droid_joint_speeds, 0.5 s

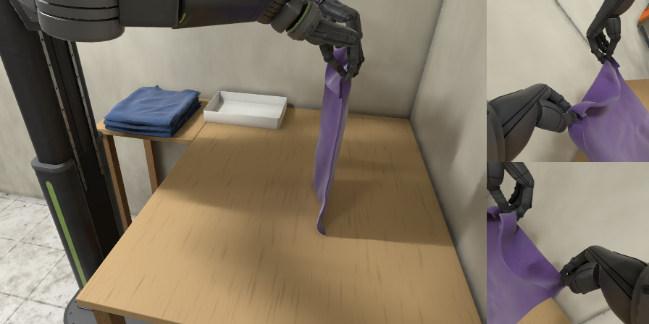R joints 81 39 -89 97 35 -51 63, 645 -102 399, 30 7 -95, 92 24 31, 0, tips 15 40 103, 20 50 107, 5 45 105, -11 38 102, -23 40 92. L joints 82 37 -89 91 51 -38 41, 647 66 399, 27 -16 -95, -82 49 -31, 0, tips 18 -40 102, 17 -52 106, 3 -46 105, -11 -42 102, -23 -44 92. Torso joints 940. Base. Camera 610 -766 612, -19 82 -54, 97 23 0

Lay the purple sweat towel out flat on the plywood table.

[-0.21, 0.06, -0.03, 0.17, -0.21, -0.07, 0.15, 1.00, 0.000, 0.000, 0.000, 0.000, 0.000, 0.000, 0.000, 0.000, 0.000, 0.000, 0.000, 0.000, 0.000, 0.000, 0.000, -0.21, 0.06, -0.01, 0.19, -0.26, -0.09, 0.18, 1.00, 0.000, 0.000, 0.000, 0.000, 0.000, 0.000, 0.000, 0.000, 0.000, 0.000, 0.000, 0.000, 0.000, 0.000, 0.000, 0.000, 0.000, 0.000, 0.000]
